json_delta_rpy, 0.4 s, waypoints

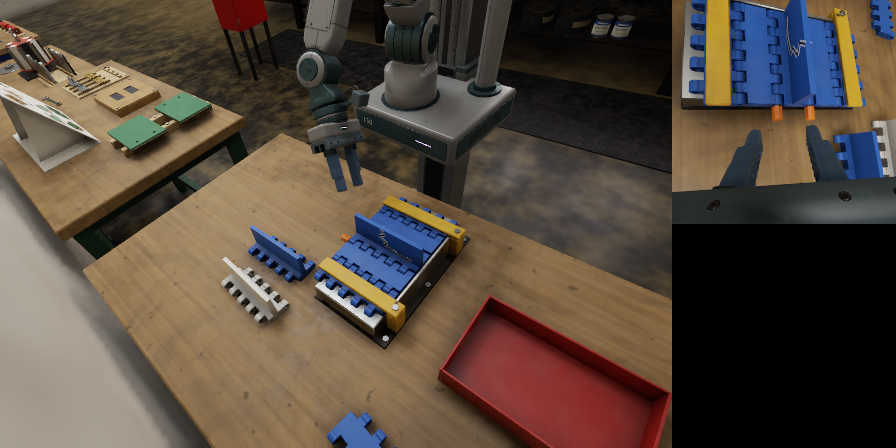R 473 172 125, 29 54 -79, 92 8 39, 41. Base. Camera 819 591 591, -39 -56 -73, -72 68 -14

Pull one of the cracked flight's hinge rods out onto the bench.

{"arm": {"position": {"x": 6.0, "y": 15.1, "z": -31.7}, "grip": 0.27}, "base": {"forward": 0.1, "left": 0.0, "turn_left": 0.0}}
